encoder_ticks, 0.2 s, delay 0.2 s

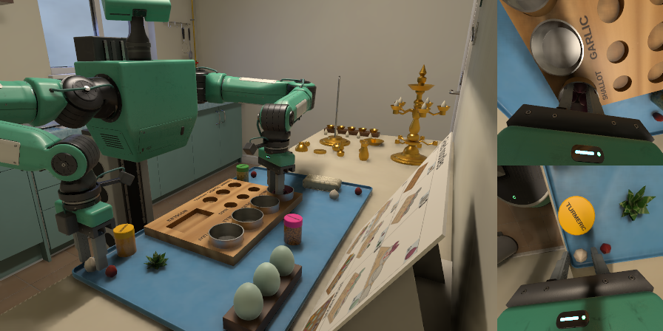R joints 33 98 -48 132 -94 75 -53, 359 -451 27, 0 0 -100, 100 -1 0, 42. L joints 86 18 -91 98 -95 88 -39, 540 -10 40, 0 0 -100, -86 50 0, 25. Torso joints 551. Camera 908 -772 401, -49 82 -32, 86 51 -1
2428,3165,1506,3547,976,2901,1449,42,3024,2252,1013,3168,972,3050,1599,25,551

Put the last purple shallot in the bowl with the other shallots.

2428,3168,1504,3548,971,2895,1450,25,3024,2251,1012,3167,972,3051,1598,40,551
